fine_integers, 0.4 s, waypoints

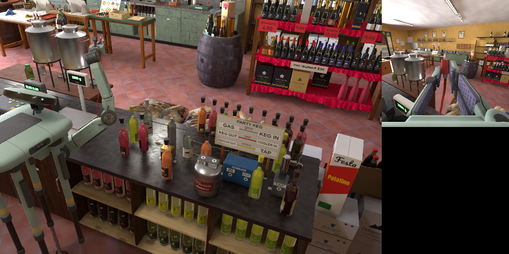R 729 25 702, 87 49 4, 49 -87 3, 17. Base. Camera -753 -1344 1306, 76 36 -54, 44 -90 3
72885,2456,70164,-18869,-5245,-19861,1660,0,0,0

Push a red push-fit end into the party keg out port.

72587,2538,70610,-18547,-5122,-19942,42,-22,-1,-1
